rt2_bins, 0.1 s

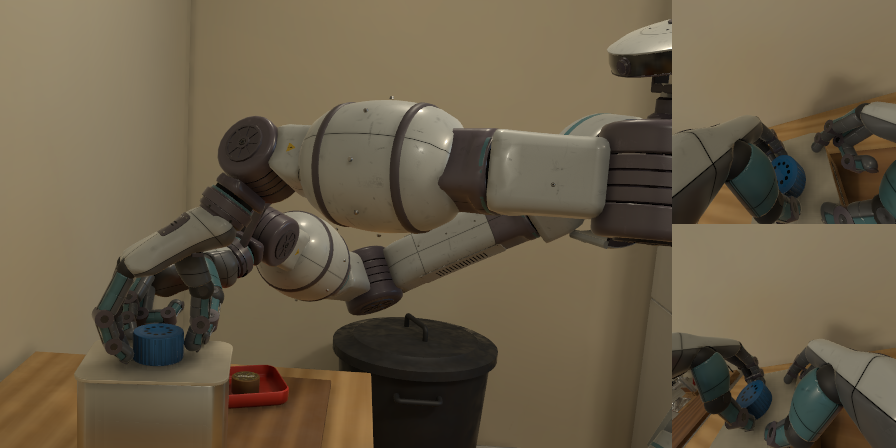R 888 -54 181, 29 81 -51, 94 -33 2, 45, tips 25 13 153, 23 103 155, 9 54 91. L 913 12 192, 0 -1 -100, -100 -1 0, 64, tips 22 -16 153, 30 -100 155, 6 -100 154. Camera 1111 974 528, -40 -90 -19, -92 39 6

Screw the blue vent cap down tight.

0 128 128 128 128 128 128 153 128 128 128 128 128 128 128 128 128 128 128 128 128 128 168 119 128 128 128 128 128 128 128 128 128
